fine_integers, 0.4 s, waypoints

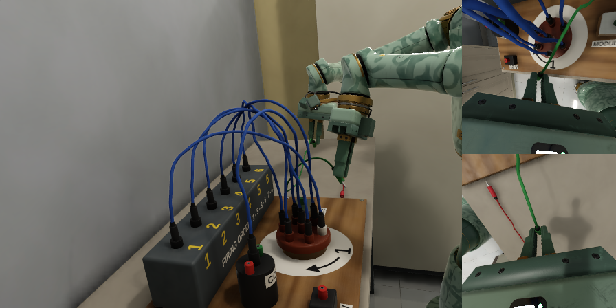R 534 -120 946, 14 -2 -99, 93 -33 14, 10. L 519 297 994, 28 29 -92, -45 -80 -39, 10. Base. Camera 623 1001 1266, 16 -95 -29, -98 -12 -14
53374,-11966,94623,24793,17532,1580,1024,51893,29738,99387,-26713,7259,-2829,1011,0,0,0

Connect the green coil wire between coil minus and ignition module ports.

54360,-4269,95341,27059,16614,5848,6,58082,38123,102756,-27941,2629,-6496,0,-6,-13,-2
